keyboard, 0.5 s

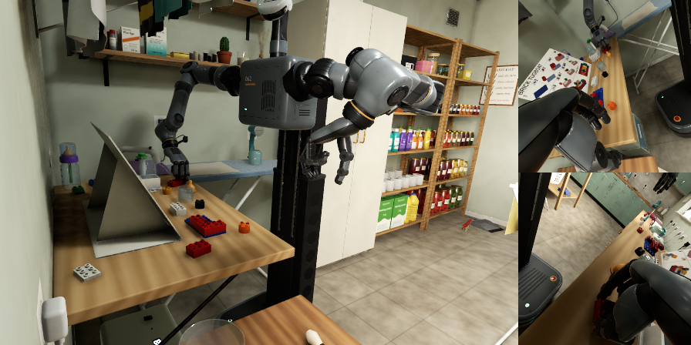R -308 327 1197, -1 100 0, 64 0 -77, 13, tips 14 26 123, 25 65 125, 6 44 72, -13 41 64. L 156 151 651, -1 100 0, 81 0 -58, 43, tips 17 -17 124, 26 -76 125, 6 -76 125, -13 -41 67. Base. Camera 347, 1 23 97, 100 -5 0

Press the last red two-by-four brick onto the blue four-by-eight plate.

R> d9 r54 s22 q4 x13 thumb 1 2 -1 index 0 -2 -1 middle 0 0 -4 ring 0 0 -5
